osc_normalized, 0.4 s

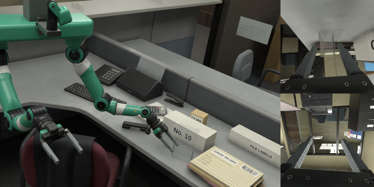R 654 -88 366, 97 16 -16, -14 98 12, 80. L 410 608 54, 71 41 -57, -50 87 0, 58. Base. Camera 1569 -453 1111, -74 51 -44, 51 85 12

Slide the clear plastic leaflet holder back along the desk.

[0.000, 0.000, 0.000, 0.000, 0.000, 0.000, -1.00, 0.038, 0.028, -0.029, 0.000, 0.000, 0.000, -0.32, 0.000, 0.000, 0.000]
